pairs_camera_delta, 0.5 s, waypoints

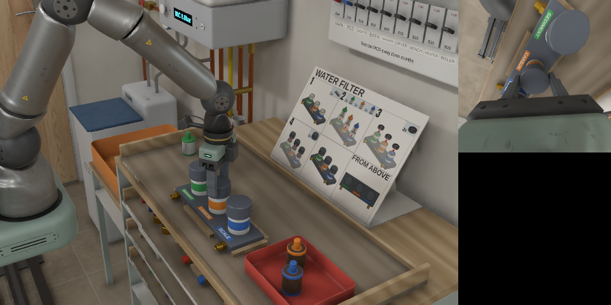R -26 77 1241, 0 88 47, 39 -43 81, 58. Camera 752, 0 -88 -47

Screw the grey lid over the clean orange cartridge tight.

position x=+0 y=+0 z=+0 rotation rx=+0.1 ry=+60.2 rz=+32.0 grip=-10
